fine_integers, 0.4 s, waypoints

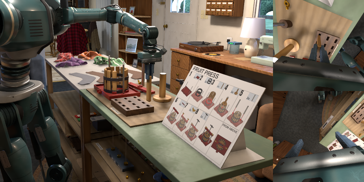R 382 -250 520, 0 0 -100, 0 100 0, 110. L 521 261 185, 0 0 -100, -71 -71 0, 11. Base. Camera 797 -1127 519, -23 93 -28, 97 24 1
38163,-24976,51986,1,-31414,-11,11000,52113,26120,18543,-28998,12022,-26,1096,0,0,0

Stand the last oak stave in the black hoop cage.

38151,-24960,51993,2,-31419,-9,11000,50571,33242,24023,-30740,6536,63,0,-1,0,0
